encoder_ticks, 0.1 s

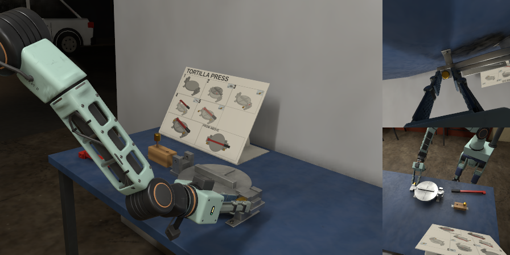R joints 55 65 16 84 87 48 35, 671 -288 922, 86 34 -38, -37 93 0, 31. Torso joints 399. Base. Camera 263 -947 1363, 38 87 -32, 92 -39 3
2671,2786,2232,3002,3038,2593,2447,31,399,0,0,2048

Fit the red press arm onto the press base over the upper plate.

2675,2784,2232,3007,3038,2596,2443,31,399,0,0,2048
